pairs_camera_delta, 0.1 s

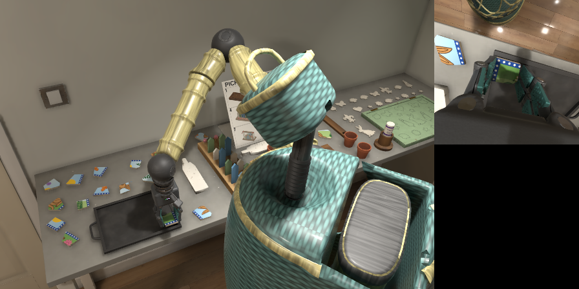R -169 250 1289, 1 77 63, -92 26 -31, 50. Base. Camera 1057, -1 -78 -63

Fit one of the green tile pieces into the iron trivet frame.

position x=-3 y=+1 z=+5 grip=-10 | base forward=+0 left=+0 turn_left=+0.0
